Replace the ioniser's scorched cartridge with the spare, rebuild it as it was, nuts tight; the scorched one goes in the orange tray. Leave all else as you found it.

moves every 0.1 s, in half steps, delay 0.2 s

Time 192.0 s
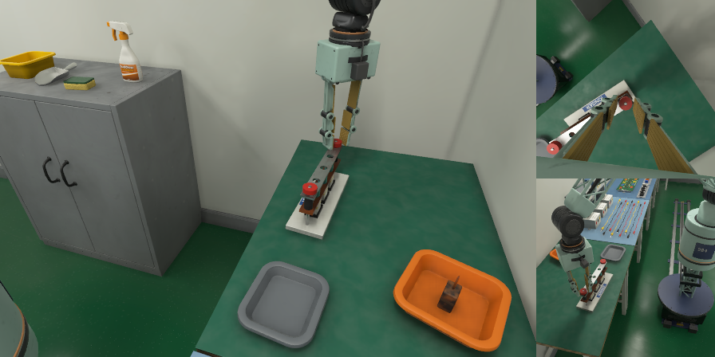C534 R547600449500600500583500555040e466443402

R500500500500422500500
R500500500500422500500
R500500500500424500500
R500500500500450500500
hold
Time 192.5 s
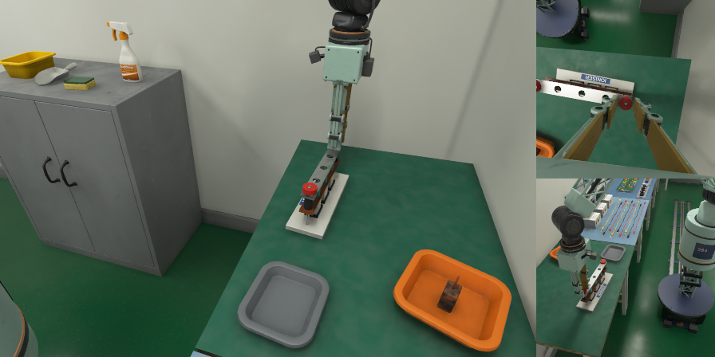C534 R547600449500600500523500597040e466443402

hold
R500500500500500500460
hold
hold
hold
hold
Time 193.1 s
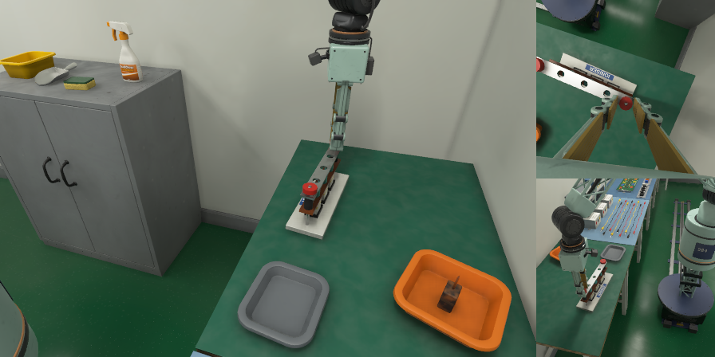C534 R547600449500600500515500599033e466443402

hold
R500500500500504500500
R500500500500532500500
R500500500500564500500
R500500500500578500500
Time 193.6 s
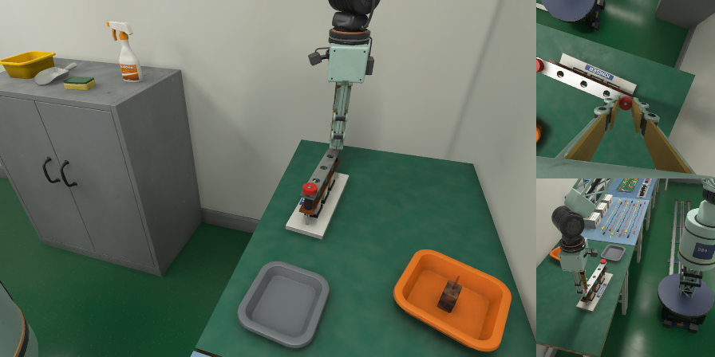C534 R547600449500600500519500598030e466443402

R500500500500578500500
R500500500500578500500
R500500500500580500500
R500500500500580500500
R500500500500580500500
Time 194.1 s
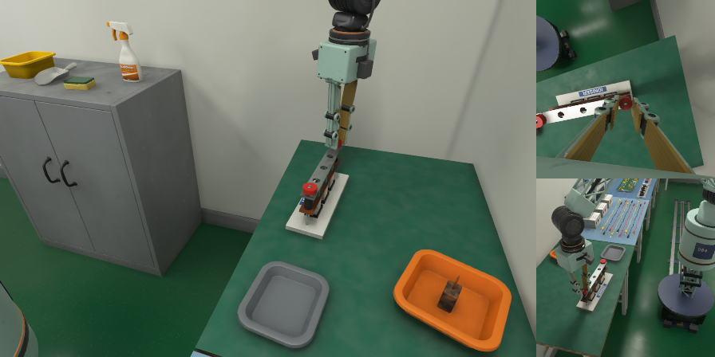C534 R547600449500600500580500560030e466443402

R500500500500580500500
R500500500500580500500
R500500500500580500500
R500500500500580500500
R500500500500580500500
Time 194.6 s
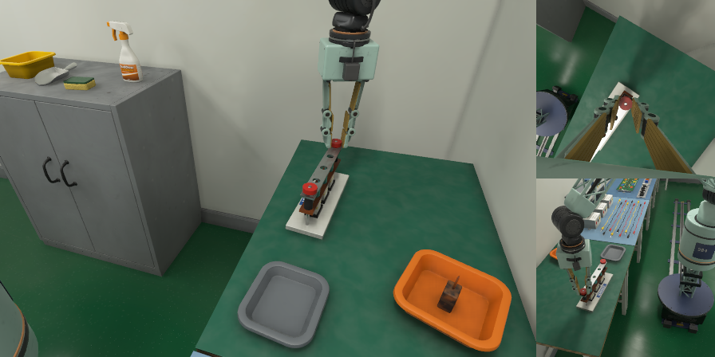C534 R546600449500600500599500488030e466443402

R500500500500580500500
R502500501500580500500
R502500501500580500500
R502500501500580500500
R502500501500580500500
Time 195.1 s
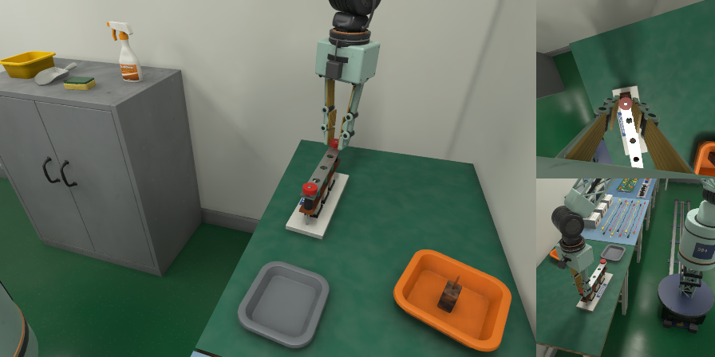C534 R546600449500600500563500422030e466443402

R502500501500580500500
R502500501500580500500
R502500501500580500500
R503500499498578499500
R503500499498580499500
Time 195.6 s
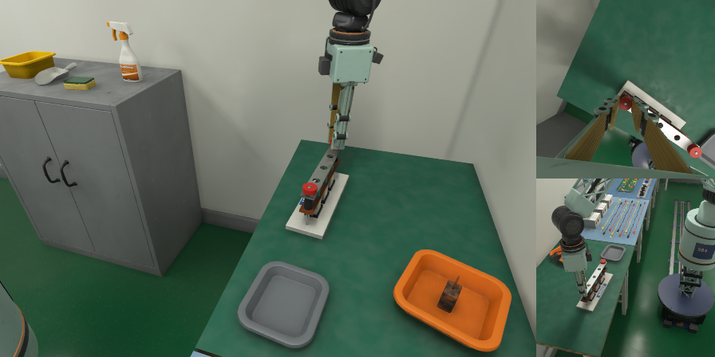C534 R546600449500600500491500400030e466443402

R503500499500580500500
R501500498500580500500
R501500498500580500500
R501500498500580500500
R501500498500580500500
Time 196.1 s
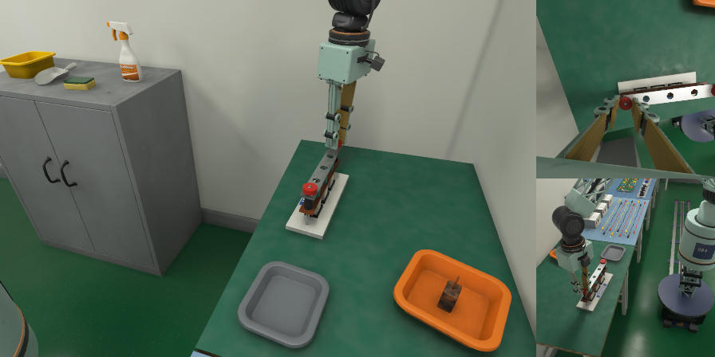C534 R546600449500600501425500434030e466443402

R501500498500578500500
R501500498500580500500
R501500498500580500500
R501500498500580500500
R501500498500580500500
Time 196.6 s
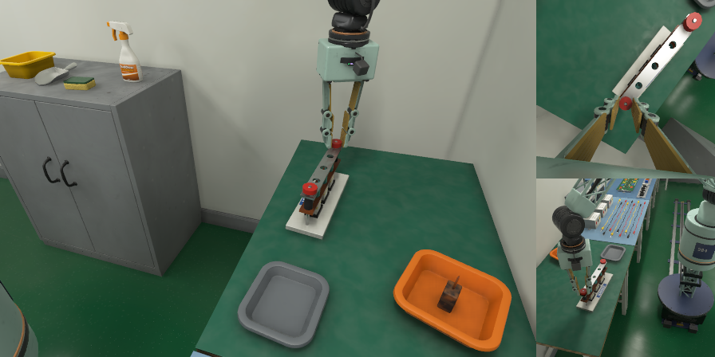C534 R546600449500600500400500505030e466443402

R501500498500580500500
R501500498500578500510
R501500498500552500509
R501500498500520500500
hold
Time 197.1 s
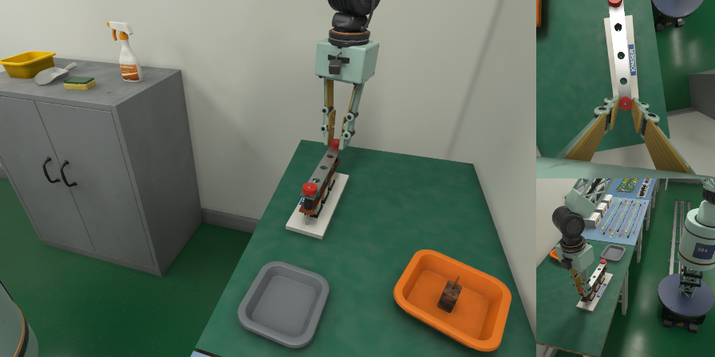C534 R547600449500600500429500571030e466443402

hold
hold
hold
R500500500500464500500
R500500500500432500500
R500500500500420500500
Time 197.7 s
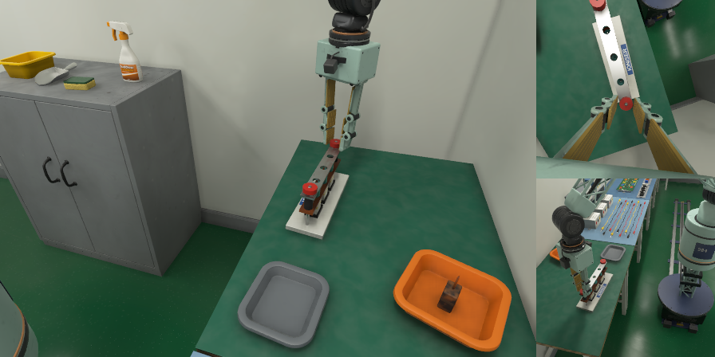C534 R547600449500600500430500571039e466443402

R500500500500420500500
R500500500500420500500
R500500500500420500500
R500500500500420500500
R500500500500420500500
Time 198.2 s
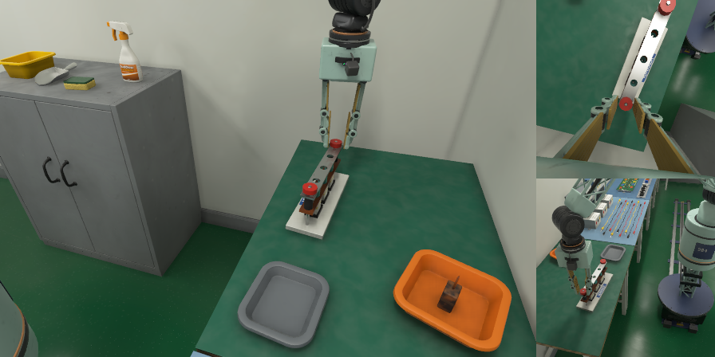C534 R547600449500600500400500503039e466443402

R500500500498420499500
R500500500498420499500
R497500501500420500500
R500500500500420500500
R500500500500422500500
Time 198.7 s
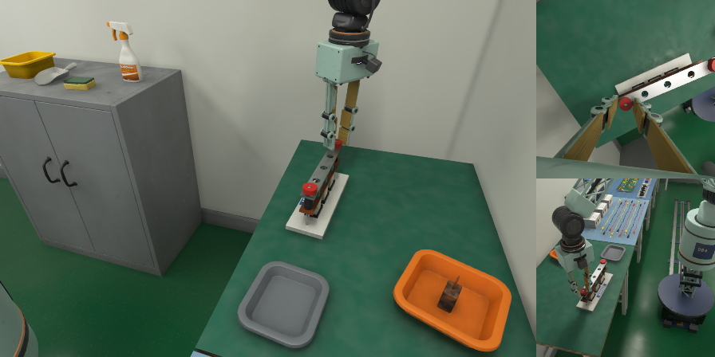C534 R547600449500600500426500433039e466443402

R500500500500422500500
R500500500500420500500
R500500500500420500500
R500502500500420500500
R500500500500420500500
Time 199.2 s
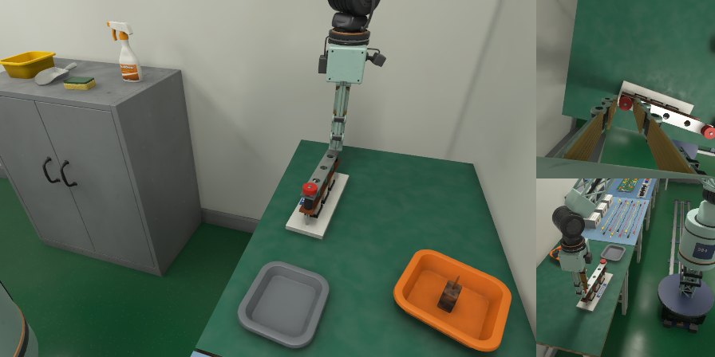C534 R547600449500600500494500400039e466443402

R500500500500420500500
R500500500500422500500
R500500500498422499500
R500500500498420499500
R500500500500420500500
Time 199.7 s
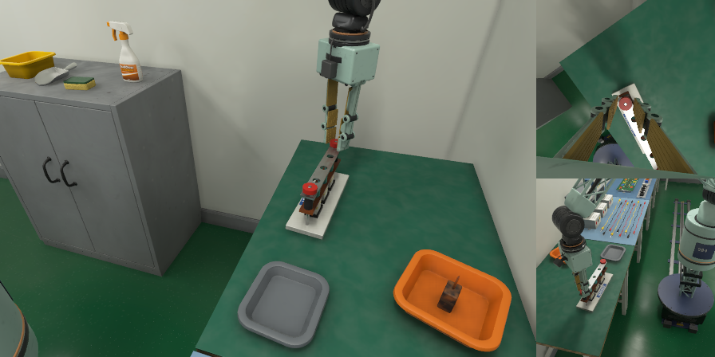C534 R547600449500600500564500423039e466443402

R500500500500420500500
R500500500500420500500
R500500500500420500500
R500500500500422500500
R500500500500422500500
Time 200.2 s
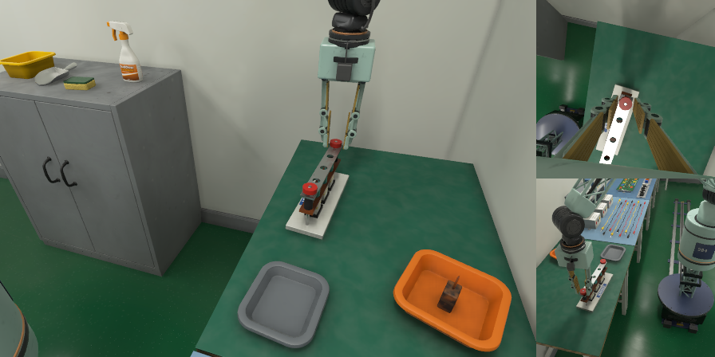C534 R547600449500600500599500490039e466443402

R500500500500420500500
R500500500500420500500
R500500500500420500500
R500500500500420500500
R500500500500420500500
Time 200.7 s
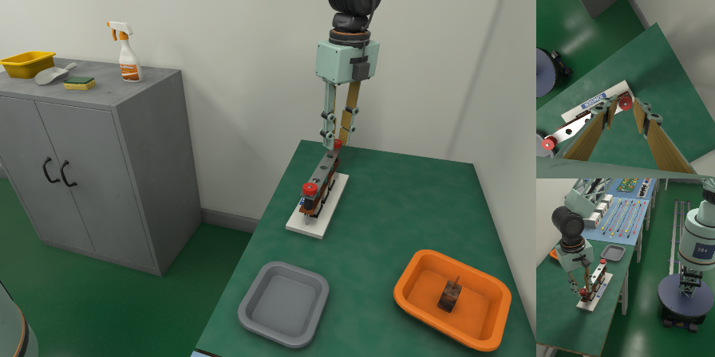C534 R547600449500600500579500561039e466443402

R500500500500420500500
R500500500500424500500
R500500500500452500500
R500500500500484500500
R500500500
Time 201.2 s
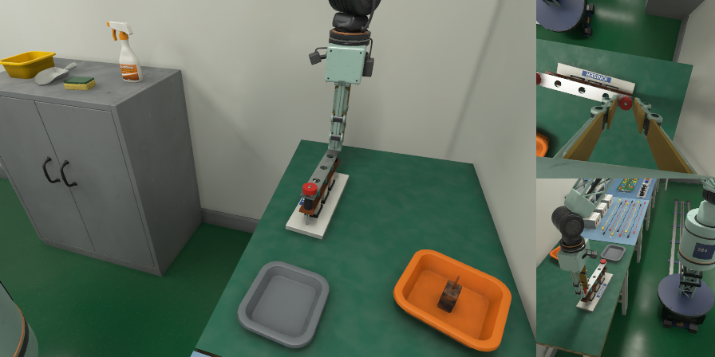C534 R547600449500600500518500598039e466443402

R500500500500502500460
hold
R500500500500500500500
hold
hold
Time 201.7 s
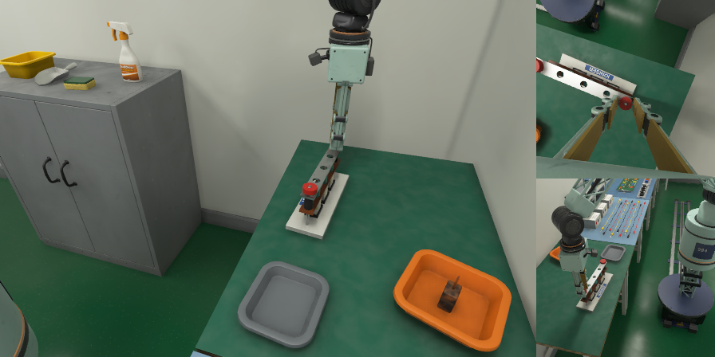C534 R547600449500600500516500599031e466443402

hold
R500500500500504500500
R500500500500530500500
R500500500500562500500
R500500500500578500500
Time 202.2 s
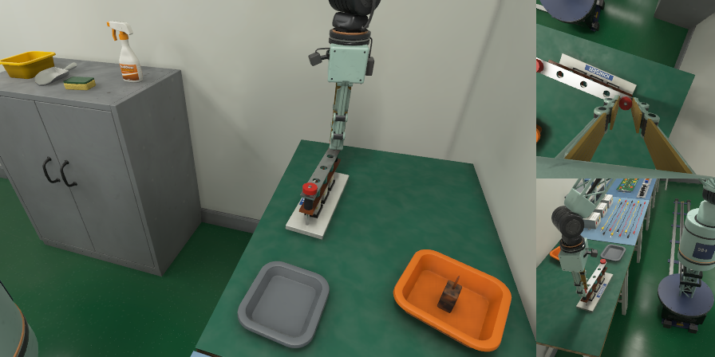C534 R547600449500600500519500598030e466443402

R500500500500580500500
R500500500500580500500
R500500500500580500500
R500502500500580500500
R500502500500580500500
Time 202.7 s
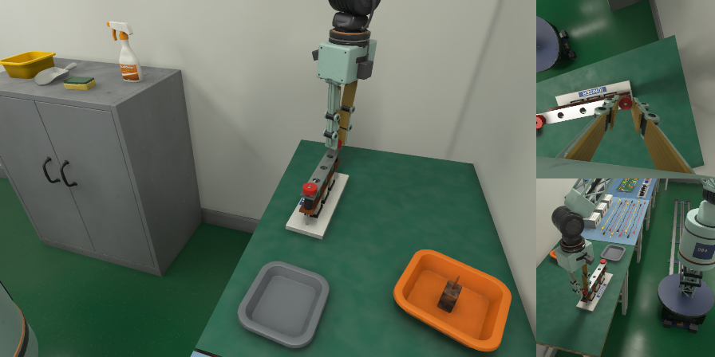C534 R547600449500600500580500560030e466443402

R500502500500580500500
R500502500500580500500
R500502500500580500500
R500502500500578500500
R500502500500580500500
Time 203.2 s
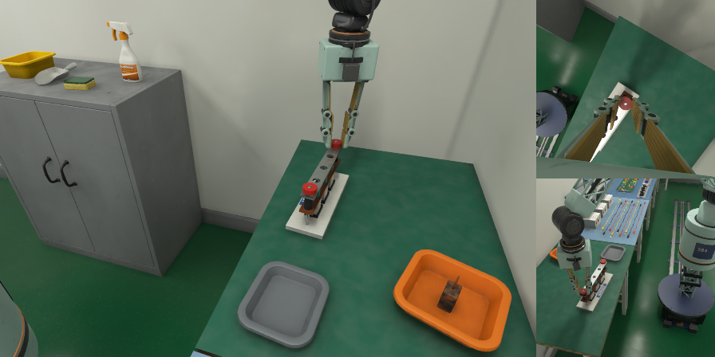C534 R546600449500600500599500487030e466443402

R500502500500580500500
R502500501500580500500
R502500501500580500500
R502502501500580500500
R502502501500580500500
